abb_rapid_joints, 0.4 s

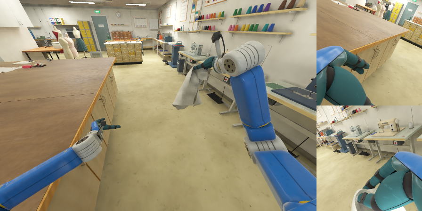R joints 53 36 -4 116 25 -97 100, 647 -185 1253, 65 59 -48, 67 -74 0, 0, tips 17 41 124, 17 55 125, 6 45 63. L joints 11 61 -27 133 -3 -75 143, 560 272 970, 78 -38 -50, -44 -90 0, 96, tips 15 12 123, 21 -106 124, 4 -106 125. Torso joints 597. Base. Head 0 36. Camera 138 0 1403, 81 0 -59, 0 -100 0
T_ROB_R: MoveAbsJ [53.0,36.4,-3.5,116.3,25.3,-96.8,99.8], vmax, fine, tool0;
T_ROB_R: g_MoveTo 0.0;
T_ROB_R: Set_thumb [16.8,40.7,123.5];
T_ROB_R: Set_index [17.2,55.5,125.5];
T_ROB_R: Set_middle [6.3,44.8,62.8];
T_ROB_L: MoveAbsJ [10.7,60.7,-26.5,133.3,-2.8,-74.6,143.1], vmax, fine, tool0;
T_ROB_L: g_MoveTo 96.0;
T_ROB_L: Set_thumb [15.1,12.0,123.1];
T_ROB_L: Set_index [21.2,-105.6,124.2];
T_ROB_L: Set_middle [4.1,-106.2,125.3];
Set_torso [596.7];
Set_base [0.0,0.0,0.0];
Set_head [0.1,36.1];

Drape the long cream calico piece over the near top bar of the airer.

T_ROB_R: MoveAbsJ [53.0,36.4,-3.6,116.2,25.3,-96.7,99.8], vmax, fine, tool0;
T_ROB_R: Set_thumb [16.5,52.8,119.1];
T_ROB_R: Set_index [19.1,40.5,119.4];
T_ROB_R: Set_middle [6.2,44.8,62.8];
T_ROB_L: MoveAbsJ [10.8,60.7,-26.6,133.2,-2.8,-74.6,143.1], vmax, fine, tool0;
Set_base [116.2,3.9,0.5];
